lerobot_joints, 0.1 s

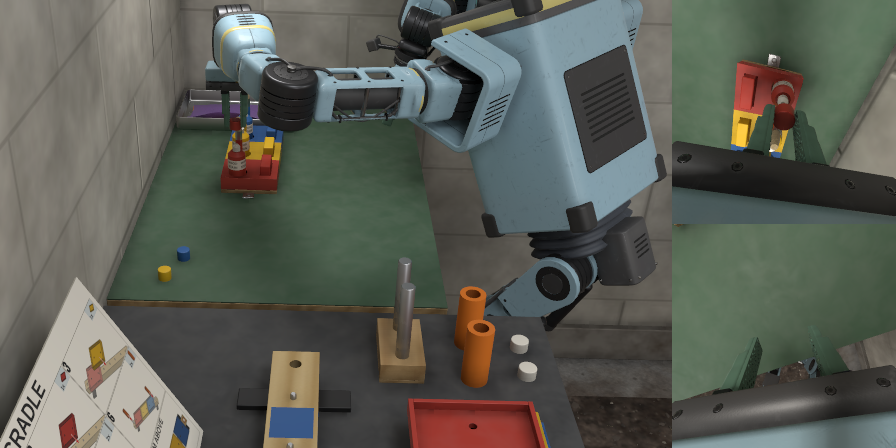R joints 120 -9 -85 111 -100 92 -95, 300 141 141, 21 15 -97, 57 -82 0, 54. L joints 131 72 -96 101 -85 97 -17, 470 439 160, 0 1 -100, 73 69 0, 23. Torso joints 409. Base. Camera -816 1535 898, 58 -64 -50, -73 -68 3
{"right_j1.pos": 119.7, "right_j2.pos": -9.1, "right_j3.pos": -84.9, "right_j4.pos": 111.0, "right_j5.pos": -100.1, "right_j6.pos": 91.7, "right_j7.pos": -94.9, "right_grip.pos": 49, "left_j1.pos": 130.6, "left_j2.pos": 72.3, "left_j3.pos": -96.1, "left_j4.pos": 101.4, "left_j5.pos": -84.6, "left_j6.pos": 96.8, "left_j7.pos": -17.5, "left_grip.pos": 21, "t1.pos": 409.4, "forward.pos": 0.0, "left.pos": 0.0, "turn_left.pos": 0.0}

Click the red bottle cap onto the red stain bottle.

{"right_j1.pos": 119.7, "right_j2.pos": -9.2, "right_j3.pos": -84.9, "right_j4.pos": 111.0, "right_j5.pos": -100.1, "right_j6.pos": 91.7, "right_j7.pos": -94.9, "right_grip.pos": 49, "left_j1.pos": 129.2, "left_j2.pos": 71.7, "left_j3.pos": -97.1, "left_j4.pos": 101.3, "left_j5.pos": -85.4, "left_j6.pos": 94.4, "left_j7.pos": -17.2, "left_grip.pos": 0, "t1.pos": 409.4, "forward.pos": 0.1, "left.pos": 0.1, "turn_left.pos": 0.0}
